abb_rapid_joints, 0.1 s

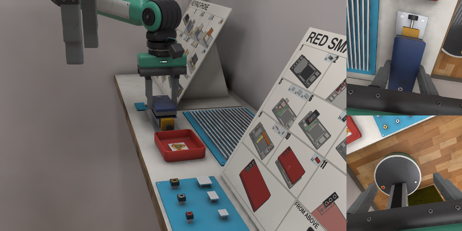R joints 50 43 -74 133 -120 100 -96, 368 -146 256, 0 0 -100, 0 -100 0, 110. L joints 22 39 -52 100 41 -84 -34, 473 243 52, 0 1 -100, -98 -19 0, 49. Torso joints 846. Camera 482 -724 356, 2 94 -33, 100 -2 0
T_ROB_R: MoveAbsJ [50.0,42.9,-74.4,133.4,-119.8,99.7,-96.1], vmax, fine, tool0;
T_ROB_R: g_MoveTo 110.0;
T_ROB_L: MoveAbsJ [22.2,39.4,-51.9,99.6,41.3,-84.1,-33.8], vmax, fine, tool0;
T_ROB_L: g_MoveTo 49.2;
Set_torso [846.2];

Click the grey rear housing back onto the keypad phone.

T_ROB_L: MoveAbsJ [22.0,39.2,-52.1,98.9,40.9,-83.4,-34.0], vmax, fine, tool0;
T_ROB_L: g_MoveTo 38.6;
